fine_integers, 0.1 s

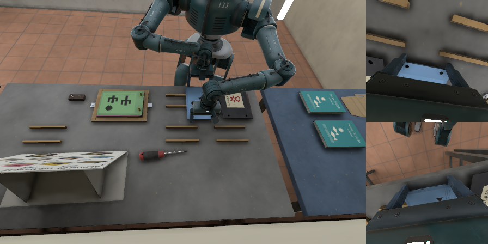R 317 68 884, 1 0 -100, -44 90 -1, 100. L 518 166 885, 0 0 -100, 44 -90 0, 100. Base. Camera 976 211 1583, -50 -15 -85, -40 91 7
31658,6780,88390,-7110,30500,-70,10011,51796,16560,88501,-30557,-7130,6,10000,0,0,0

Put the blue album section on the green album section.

32104,6956,89390,-6982,30352,-65,10000,51294,16193,89401,-30591,-7091,252,10000,2,-12,0
